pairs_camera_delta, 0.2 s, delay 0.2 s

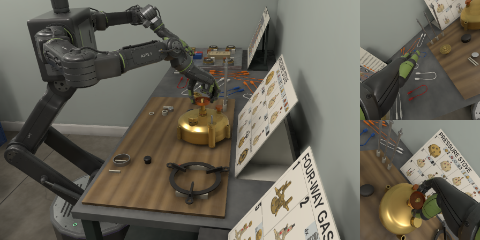R 82 -74 1104, 6 88 47, 99 -12 11, 50, tips 15 12 124, 24 77 126, 5 77 125, -10 43 55, -22 41 51. L -42 -295 1466, 1 88 47, -98 -8 17, 29, tips 55 -104 74, 27 -143 97, 5 -153 102, -17 -145 97, -40 -123 85. Base. Camera 601, -5 -88 -46

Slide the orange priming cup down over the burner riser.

R: position x=+0 y=+0 z=+0 rotation rx=-0.1 ry=+0.0 rz=+0.0 grip=+14 thumb thumb_x=+0 thumb_y=-8 thumb_z=+0 index index_x=+0 index_y=+9 index_z=+0 middle middle_x=+0 middle_y=+9 middle_z=+0 ring ring_x=+0 ring_y=+0 ring_z=+1 little little_x=+0 little_y=+0 little_z=+0 | L: position x=+0 y=+0 z=+0 grip=-1 thumb thumb_x=+0 thumb_y=+0 thumb_z=+0 index index_x=+0 index_y=+0 index_z=+0 ring ring_x=+0 ring_y=+0 ring_z=-1 little little_x=+0 little_y=+0 little_z=+0 | base forward=+0 left=+0 turn_left=+0.0
